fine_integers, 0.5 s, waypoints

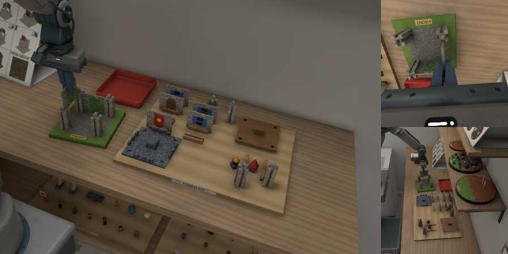R 502 121 131, 8 2 -100, -16 99 0, 3. Camera -165 -442 685, 75 22 -63, 35 -93 9
50244,12058,13066,-2464,30478,139,311

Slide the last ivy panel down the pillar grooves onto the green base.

50714,12099,10637,-2528,31182,-16,11
